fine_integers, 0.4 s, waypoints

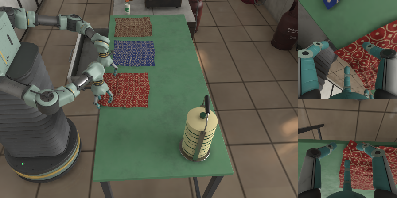R 564 -133 832, 0 0 -100, 46 89 0, 59, tips 0 -40 150, 31 18 149, -32 18 150. L 570 117 819, -1 0 -100, 100 0 -1, 96, tips 0 51 147, 50 -32 146, -49 -29 146. Base. Camera 771 -1046 1847, 4 67 -74, 100 -5 1
56355,-13339,83195,7492,30464,15,5878,0,-4018,14962,3071,1772,14907,-3165,1825,14959,56977,11697,81900,-22207,-22143,89,9556,0,5095,14675,4980,-3168,14586,-4928,-2937,14604,0,0,0

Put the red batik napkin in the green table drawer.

57422,-13485,84167,2284,31156,-43,10003,0,-5818,14662,5014,2889,14683,-4984,2887,14724,57743,11944,83738,-22620,-21735,-106,10086,0,5833,14659,5068,-2912,14678,-5080,-2968,14692,3,6,0
